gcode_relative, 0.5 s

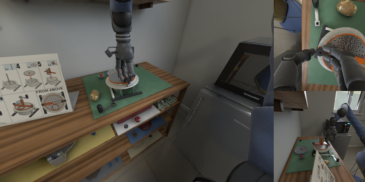R 575 -48 143, 0 1 -100, 92 39 0, 22, tips 0 -24 176, 15 19 178, -15 23 179. Base. Camera 140 -21 387, 78 -15 -61, -20 -98 0

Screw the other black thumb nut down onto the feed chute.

G91 G1 X0.1 Y-0.8 Z1.5 A-0.1 B-0.4 C27.0 S34.2
M100 (thumb) 0.0 -5.8 0.1
M100 (index) 0.0 9.6 0.1
M100 (middle) 0.0 5.4 -0.9
